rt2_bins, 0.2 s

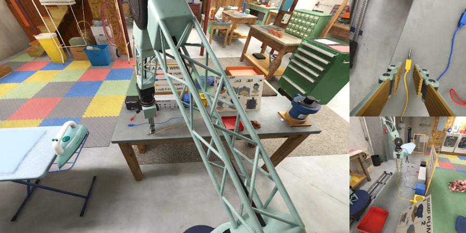R 742 329 53, 0 0 -100, 97 25 -1, 30. Camera 62 205 824, 72 -4 -69, -6 -100 0

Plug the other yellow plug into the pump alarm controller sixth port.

0 128 128 113 128 128 128 212
